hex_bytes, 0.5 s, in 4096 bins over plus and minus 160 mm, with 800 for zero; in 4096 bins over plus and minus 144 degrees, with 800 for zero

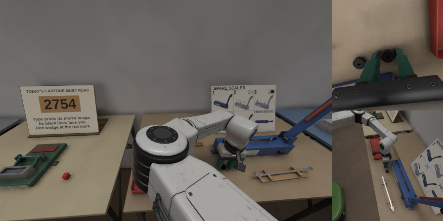R 265 487 289, 0 100 0, -100 0 6, 36. Base. Camera 510, 0 54 84, 100 0 0

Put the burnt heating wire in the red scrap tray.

7C478262D81983C77E9D3800800800
